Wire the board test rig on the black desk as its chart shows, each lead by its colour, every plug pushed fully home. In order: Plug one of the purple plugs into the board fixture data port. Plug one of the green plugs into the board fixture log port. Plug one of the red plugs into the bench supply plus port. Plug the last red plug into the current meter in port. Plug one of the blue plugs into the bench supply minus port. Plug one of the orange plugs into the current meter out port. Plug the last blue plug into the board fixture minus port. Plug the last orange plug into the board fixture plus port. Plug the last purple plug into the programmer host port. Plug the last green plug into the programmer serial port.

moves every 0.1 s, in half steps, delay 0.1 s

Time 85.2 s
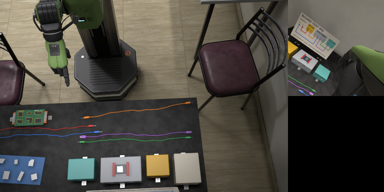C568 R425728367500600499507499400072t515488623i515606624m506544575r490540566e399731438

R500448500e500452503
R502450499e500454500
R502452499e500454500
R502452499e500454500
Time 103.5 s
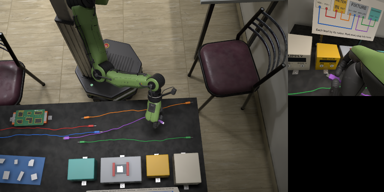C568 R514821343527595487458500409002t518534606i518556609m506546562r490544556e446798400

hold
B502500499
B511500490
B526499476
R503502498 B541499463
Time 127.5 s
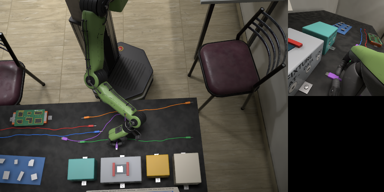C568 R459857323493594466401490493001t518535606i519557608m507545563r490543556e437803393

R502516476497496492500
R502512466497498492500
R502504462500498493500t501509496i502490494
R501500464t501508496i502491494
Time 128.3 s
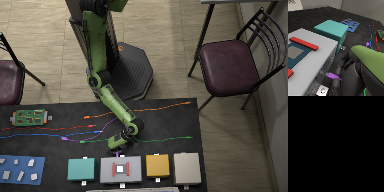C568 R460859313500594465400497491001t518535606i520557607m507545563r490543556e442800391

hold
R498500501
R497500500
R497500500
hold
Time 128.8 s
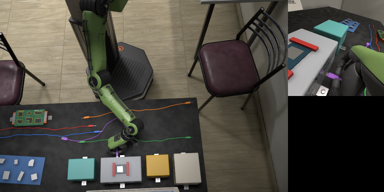C568 R459859313500593464400496491001t518535606i520557607m507545563r490543556e442800390

hold
R500498500
R499498498
R499498496
R499500496502500499500
R502500496
R502500496t502509496i501490494
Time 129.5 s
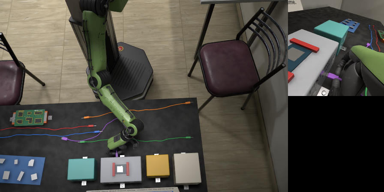C568 R459859312500594465400497491001t518535606i520557607m507545563r490543556e442800390

R501500494t502511495i501488493
R501500492t502513493i501487491
R503498490t502515492i501485490
R506498491499498498500t504517491i501483488
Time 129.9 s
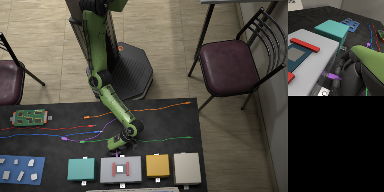C568 R459859312500594465400497491001t517535606i521557607m507545563r490543556e443799390

R505498489t505519489i502482486
R503500490500500497500
R500500490i504482487
hold
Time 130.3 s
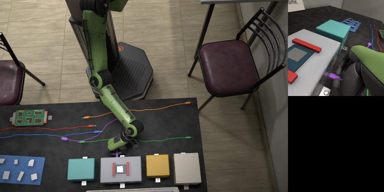C568 R459859311501594465400498491001t517535606i519557607m507545563r490543556e444799390

hold
R502500489
R502500486
R503500483500498497500
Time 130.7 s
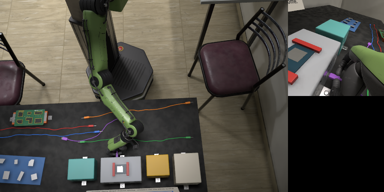C568 R459859311501594465400498491001t517535606i519557607m507545563r490543556e444799389

R503500483
hold
hold
hold
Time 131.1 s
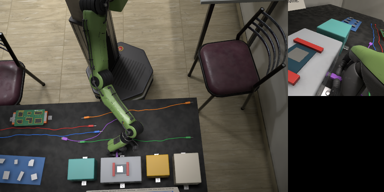C568 R459860310502594466400499490001t516535606i519557607m507545563r490543556e445798389

R502496486
R504496485
R504496482500498497500
R504496482
hold
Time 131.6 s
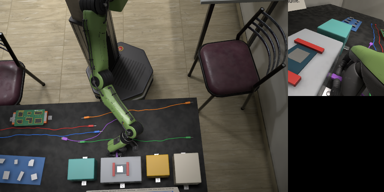C568 R459860309503594466400499490001t516535606i519557607m507545563r490543556e445798389

R505496486t505518490
R505496489499500498500
hold
hold
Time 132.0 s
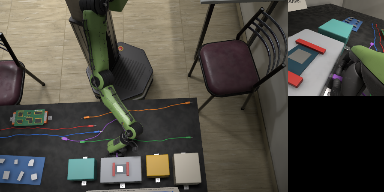C568 R459859309503594466400500490001t516535606i519557607m507545563r490543556e446798388

R504498505498500501500
R501500524496500505500
R498504548496500508500
R497508564496500508500t504516492i504483488
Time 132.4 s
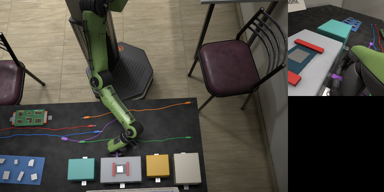C568 R460859310502594465400498491000t518535606i519557607m507545563r490543556e443799390

R496512565498500507500t504518490i504482486
R495520558
R498524541501502502500
R500526527t502516492i504484488
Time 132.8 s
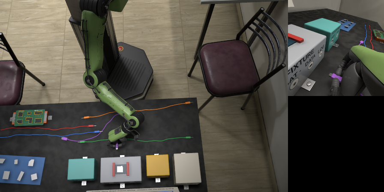C568 R459862323497593462401493490000t519535606i519557607m507545563r490543556e435805395

R501522514502500499500t502512495i503487491m500501499r500501499
R501518509t501507498i502491494
R501510504502500499500
hold
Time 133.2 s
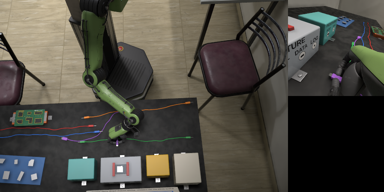C568 R458866327498593463401494491001t519535606i519557607m507546562r490544555e434807397

Rr500499501
R500500500
Rt501506498i501493496
Rt500502499i500498498r500501499
Rt500499500i500501500
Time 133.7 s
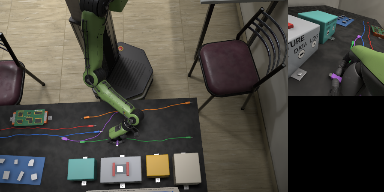C568 R458867327498593464401494491002t519534607i519557607m507546562r490543556e434807398

Rt500498500i500502500
Rt500496501i500503500
Rt500495500i500504499
Rt499493500i499507500m500499505r500498504
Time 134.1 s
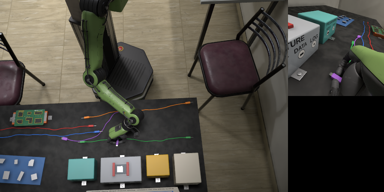C568 R458867327498593464401494491005t519532607i518560607m507546562r490544555e434807398

Rt498493500m500499506r500497507
R500500500i499503501m500498508r500499506
Rm500499507r500499506
Rt499498501r500499505
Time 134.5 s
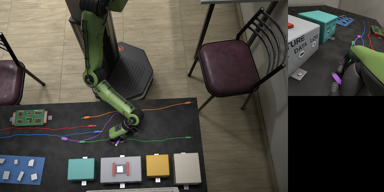C568 R458867327498593464401494491014t518526606i517566607m507544568r490541561e434807397

Rm500500503
hold
Rt499499501
hold
R500498503
R498490514496500501500
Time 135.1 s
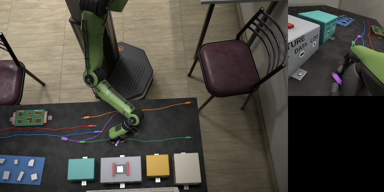C568 R459867327498593464401494491014t517526606i517566608m507543574r490540566e434807397

R496478528491500501500
R493460545486498501500t500502500
R493452555482498499500
R493472548485498496500
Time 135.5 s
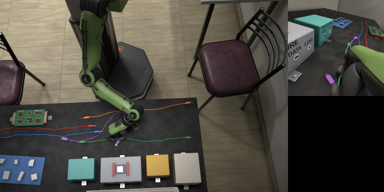C568 R458862332498591458401493491015t517525607i517566608m507543574r490540566e428807399

R495496531491500494500
R498506514496500495500t501501500
hold
hold
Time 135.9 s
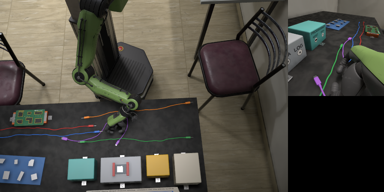C568 R457859339501587451401496491013t517527607i517566608m507543574r490540566e420807402

hold
R506500498500508497500
R510500497500518497500
R512500496500528497500
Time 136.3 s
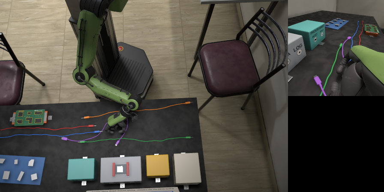C568 R458859339500587451400497494012t518527607i517566608m507543574r490540566e421807402

R512500496502532499500
R512500496502534499500
R512500496502536499500
R512502496495534496500
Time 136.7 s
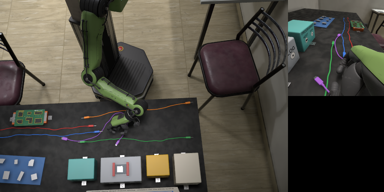C568 R460859338490588453402498517012t518527607i517566608m507543574r490540566e432809400

R514502495491532494500
R516502495494528495500
R521504495499526496500
R515506489504528499500
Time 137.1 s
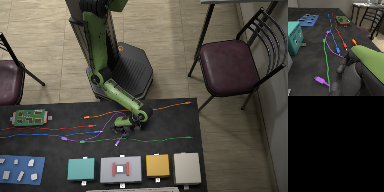C568 R463860337482586453408502539012t518527607i517566608m507543574r490540566e442808399

R506504488511530502500
R502500493518530504500
R501496502520528503500
R503492508520522503500
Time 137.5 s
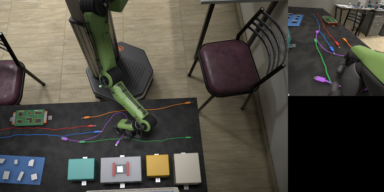C568 R464861336472590466418496557012t518527607i517566608m507543574r490540566e455803395

R504490509518514501500
R505494504
R503498498502500499500
R502500496497498500500
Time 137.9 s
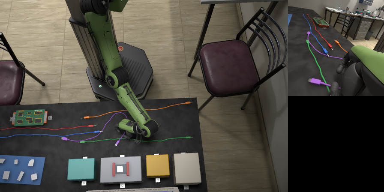C568 R464860337469592477424490564012t518527607i517566608m507543574r490540566e464796391

R502500499497498500500
hold
hold
R501496494494498499500t499496500i499504500
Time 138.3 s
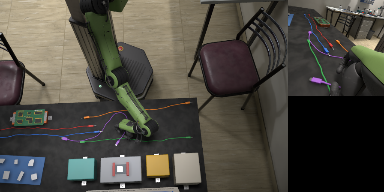C568 R465860337470592476423491563012t518527607i517566608m507543574r490540566e463797391

R502492489492496499500t498488501i499512500
R501492487489494498500t497484509i498520513
R502494489488490497500t498483515i498520517
R501498492486488498500t501486514
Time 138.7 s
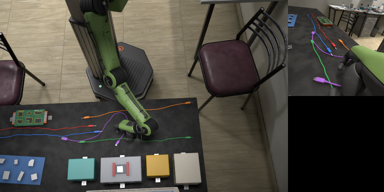C568 R465858335472591469421496561034t515514613i515583617m507543574r490540566e461798392

R501498494486486498500t503491508
R500498500489482498500t501496503i500501501
R500498503489482498500t499498501
R500496503489482498500
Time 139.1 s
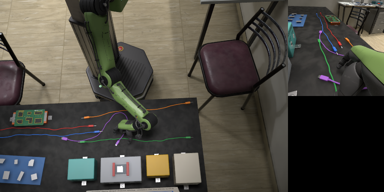C568 R465858334477588458414502551050t517502625i515592625m507543574r490540566e454803394

R500494500488484497500
R500492497490486497500
R501492494490486497500
R501492492489484495500
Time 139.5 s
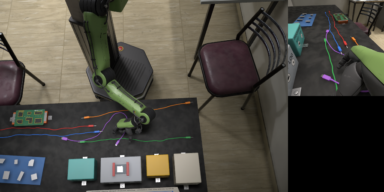C568 R466856333484585449409508541052t515501625i514592625m507543574r490540566e446806396

R500494493489482495500
R500494493490484497500
R501494494492486496500
R502494496493488498500
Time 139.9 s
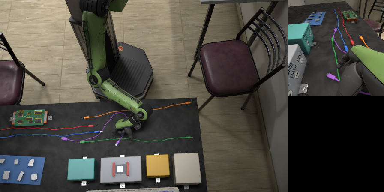C568 R466855331493581442405513529052t515501625i514592625m507543574r490540566e439807397

R502494496496490498500
hold
hold
hold
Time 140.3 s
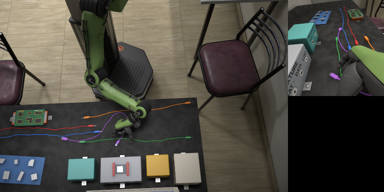C568 R467854330498580440404515524052t515501625i514592625m507543574r490540566e436807398

R500510500
R500520500500500497500
R500526500
R498524501500500497500
R500520500
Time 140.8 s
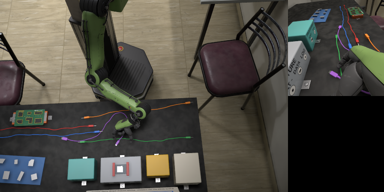C568 R466858330499580440404516524052t515501625i514592625m507543574r490540566e437808399

R502516499502500499500
R510508493503504498500
R515502487502508496500
R521498482504512495500
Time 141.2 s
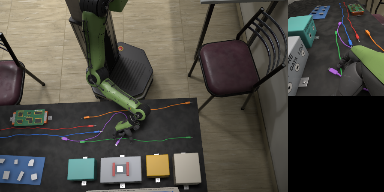C568 R467861330499581441405517525052t515501625i515593625m507543574r490540566e438808399

R523498481504514495500
R522498479505514494500
R520498480505514494500
R519498481506512495500
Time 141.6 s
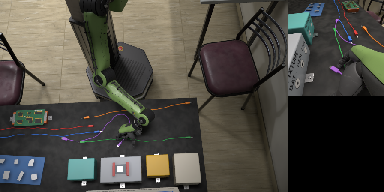C568 R471860326497582443408520534052t515501625i515593625m507543574r490540566e447806396

R515496487505510496500
R508486494502506499500i501499500
R503474500
R501470504500502503500
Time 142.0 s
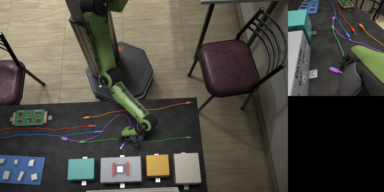C568 R474859323495584446411521542052t515501625i515592625m507543574r490540566e455802394

R503476508
R504486505i499500500
hold
hold
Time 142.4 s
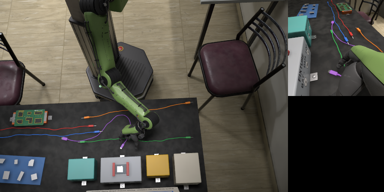C568 R475854324493584446412520542051t515501625i515592625m507543574r490540566e454802393

R498500501
Rt499502499i500496497
R492498503502500503500t500506495i501488484
R485498506505500506500t500510488i501488483
R480498507508502507500t501511484i501491488
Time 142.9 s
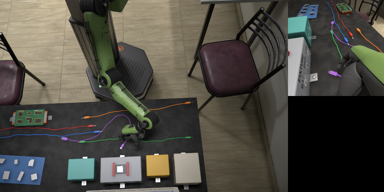C568 R474854324492584447411519542044t515504623i515584620m507543574r490540566e454802393

R480500507509504509500t501510487i501490496
R484502505513504508500t501512493i501490499
R484506505518504507500t501510498i501494500
R487510502518504504500t500504499i500496500
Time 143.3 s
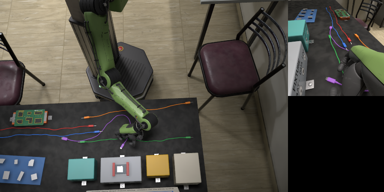C568 R470855326487587453411511545023t516519607i517570608m507543574r490540566e454801392

R491516501517504503500i500498500
R494520502514504499500t500499500
R495522504514502499500t500503500
R500522503509500499500t501504500
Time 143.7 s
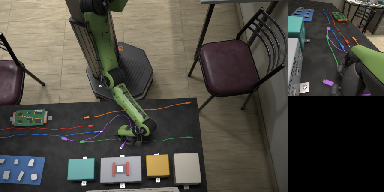C568 R467858327484592464413503549017t517523606i517567608m507543574r490540566e459797390

R501522502503500498500t500501499i500498499
R501520502500500497500t500503499i501495498m500500498r500500498
R500518500t500501500i500499500m499500500r501500500
R500518500499500498500t500503499i500498499m500500499r500500499
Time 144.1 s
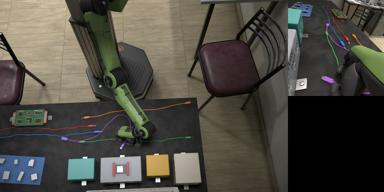C568 R467863327485594468413503549013t517526606i518565607m507543573r490540565e462796390

R500514500499500498500t500500501i499503501m500500502r500500501
R500512500499500498500
R502508499
R500508500500500497500
